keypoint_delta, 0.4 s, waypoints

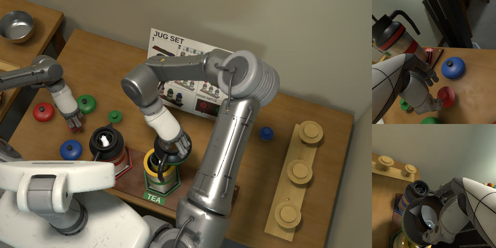R -45 1185 492, 0 100 -1, 64 0 -77, 74, tips 11 7 134, 26 97 135, 7 98 135, -11 46 60. L -431 1450 686, 0 100 0, -58 0 82, 38, tips 14 -24 134, 26 -78 135, 7 -78 136, -11 -44 71. Base. Camera 1528, 0 91 42, 100 0 0

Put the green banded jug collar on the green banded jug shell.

R452551486488500459514499541t502542492i498478499m500477496r500499500 L500500500498500504503500497t500500501i500501500m500500500r500500500 B500500500
